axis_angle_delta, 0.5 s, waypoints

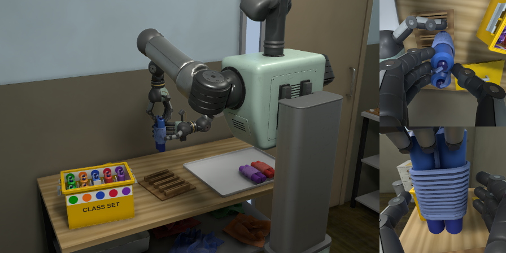R 654 73 291, 3 100 -1, 100 -3 -1, 93, tips 0 -57 145, 23 54 147, 0 54 147, -23 54 147. L 649 82 370, -1 -1 -100, 10 99 -1, 26, tips 0 21 144, 23 -19 146, 0 -23 147, -23 -22 146. Base. Camera -846 928 963, 78 -53 -35, -56 -83 -1

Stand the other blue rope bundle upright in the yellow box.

right position: 0.0 0.0 0.0; gripper: 10.2; thumb: 0.0 -0.4 0.0; index: 0.0 0.5 0.0; middle: 0.0 0.5 0.0; ring: 0.0 0.5 0.0
left position: 0.0 0.0 0.1; gripper: 1.2; thumb: 0.0 -2.0 -0.8; index: 0.0 1.1 -0.4; middle: 0.0 1.3 -0.4; ring: 0.0 1.1 -0.3
base: 0.0 0.0 0.0
